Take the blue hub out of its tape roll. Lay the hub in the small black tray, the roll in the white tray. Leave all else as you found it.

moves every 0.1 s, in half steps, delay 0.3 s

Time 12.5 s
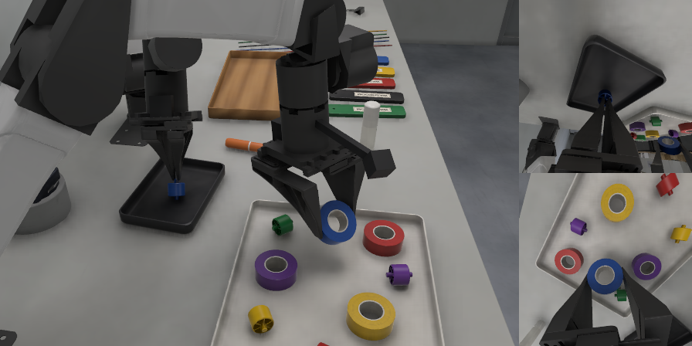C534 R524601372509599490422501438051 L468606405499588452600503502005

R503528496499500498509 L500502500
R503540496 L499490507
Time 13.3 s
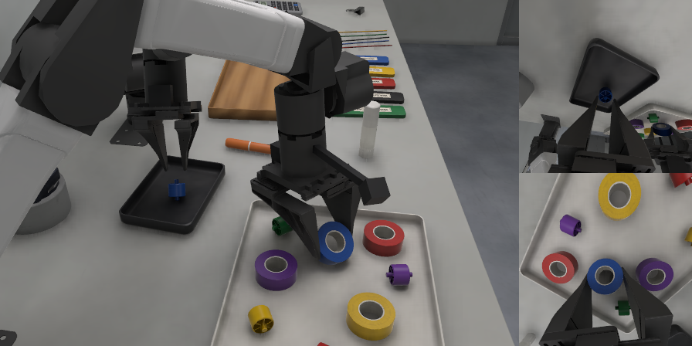C534 R524610373510599490422502437052 L468600408499588453600503503046

L499440530
L498462519
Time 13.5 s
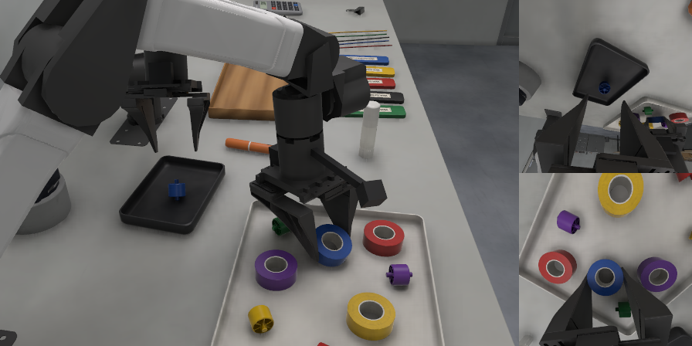C534 R523612373510599489422501437052 L468593411499588453600503503075

hold
hold
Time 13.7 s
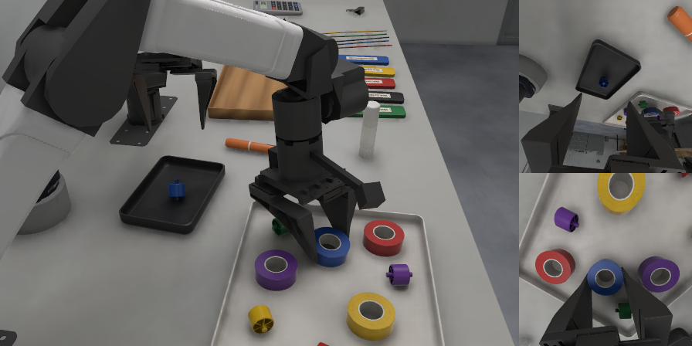C534 R523612374510599489422501437052 L469587414499588453600503503075

L498498501
R500500500500500500511
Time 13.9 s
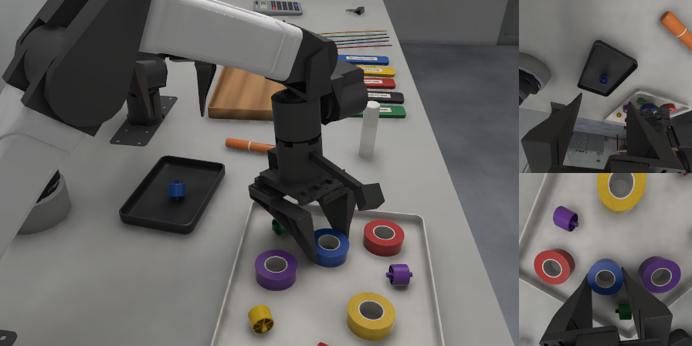C534 R523612374510599489422501437052 L469585415499588453600503503075

hold
hold
hold
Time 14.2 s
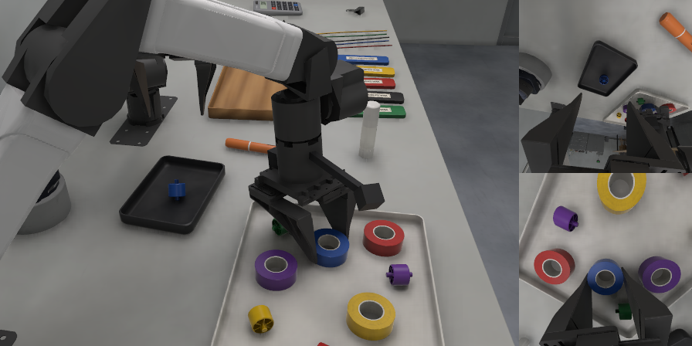C534 R523612374510599489422501437052 L469585415499588453600503504075

R498498501
R498486501
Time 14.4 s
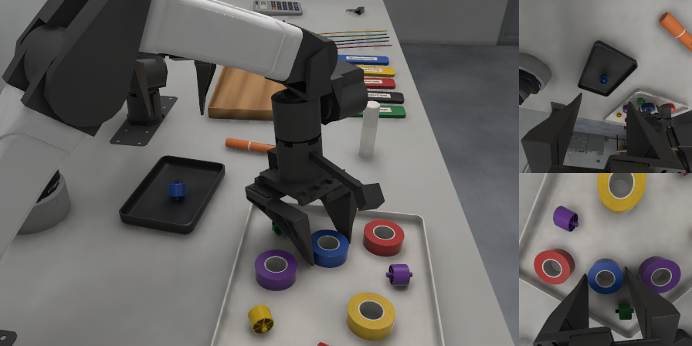C534 R523612374510599489422501437063 L469585415499588453600503504075

R498472501
R497454499
R494442496501500497508
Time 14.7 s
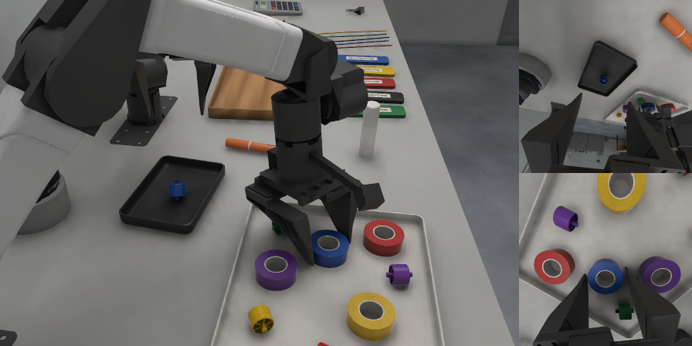C534 R523612374510599489422501437063 L469585415499588453600503504075

R486432494504500494500
R480426492507500487508
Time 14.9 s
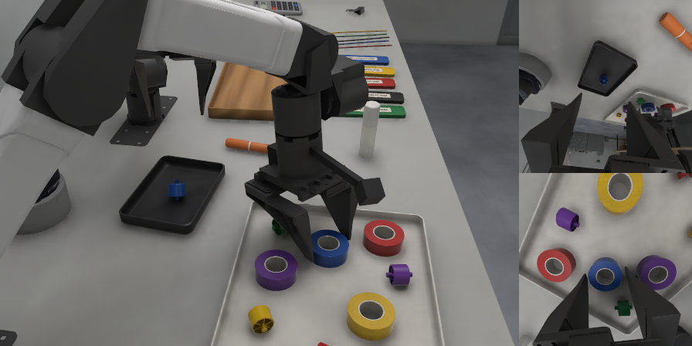C534 R523608374510599489422501437063 L469585415499588453600503504075

R477430489506502486500
R478444489505502488500
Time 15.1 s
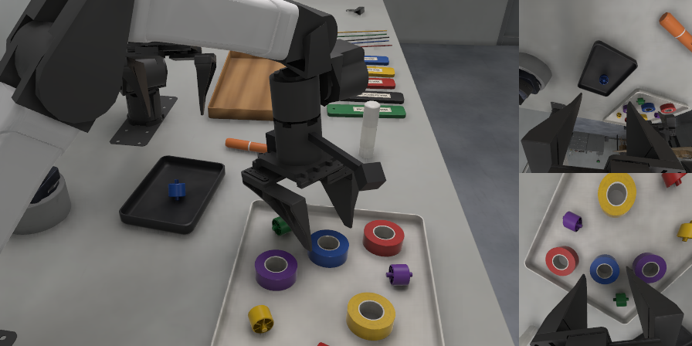C534 R522602373511599490422503437071 L469585415499588453600503504075

R486464494
R494482496502500495500
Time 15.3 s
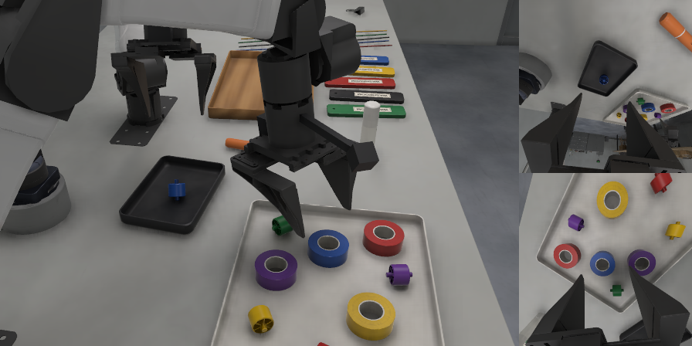C534 R519596372516599493423508437075 L469585415499588453600503504075

hold
hold
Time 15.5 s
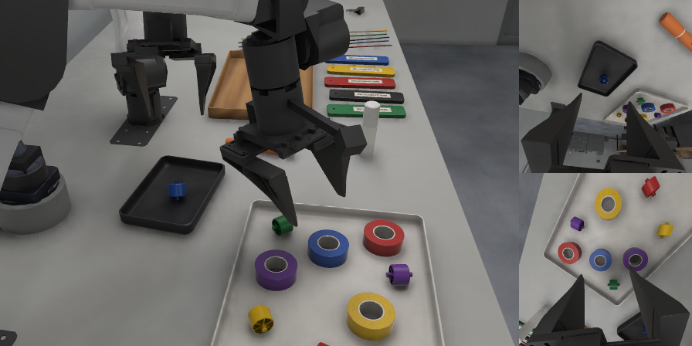C534 R518592372518598494423510437075 L469585415499588453600503504075

R502498499
hold
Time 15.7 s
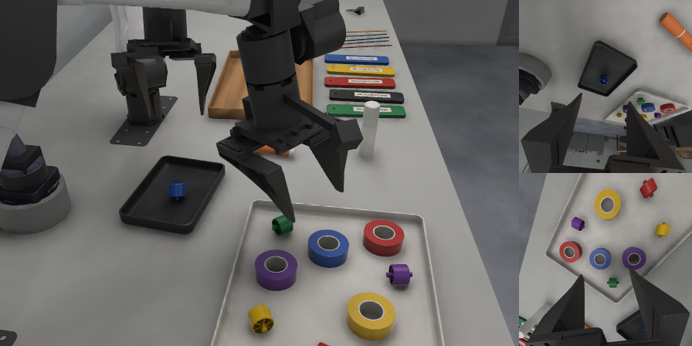C534 R517591372519598494423511437075 L469585415499588453600503504075

hold
hold
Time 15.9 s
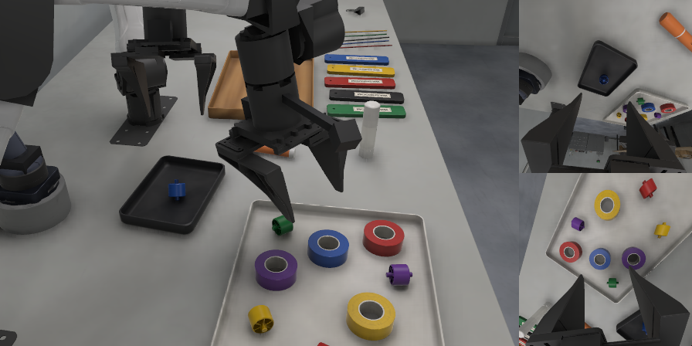C534 R517591372519598494423511437075 L469585415499588453600503504075

hold
hold
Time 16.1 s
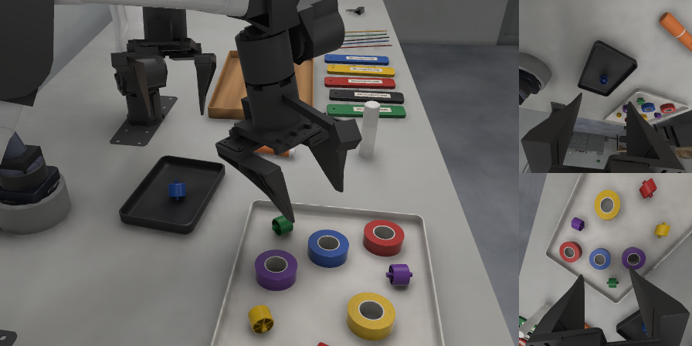C534 R517591372519598494423511437075 L469585415499588453600503504075

hold
hold
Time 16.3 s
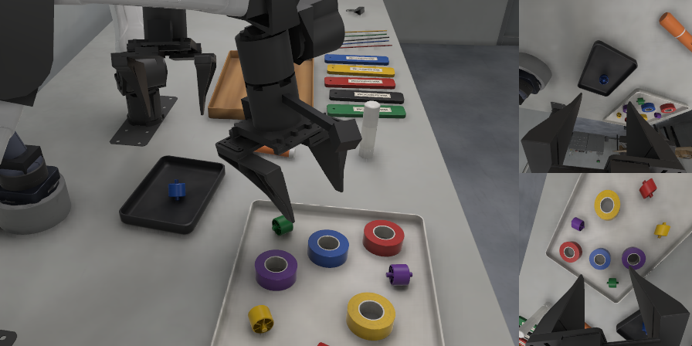C534 R517591372519598494423511437075 L469585415499588453600503504075

hold
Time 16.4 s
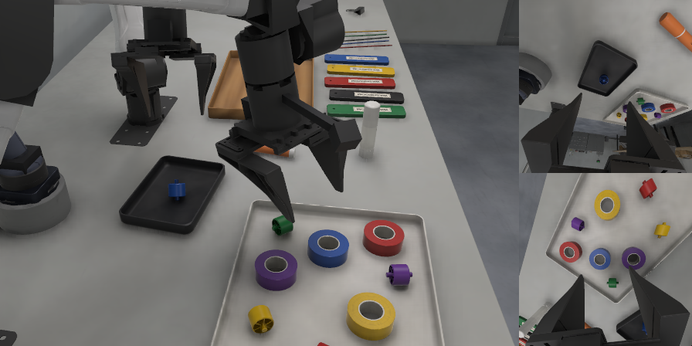C534 R517591372519598494423511437075 L469585415499588453600503504075

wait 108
L498500501500502500500
hold
hold
hold
hold
hold
hold
hold
hold
hold
hold
hold
hold
hold
hold
hold
hold
hold
hold
hold
hold
hold
hold
hold
hold
hold
hold
hold
hold
hold
hold
hold
hold
done
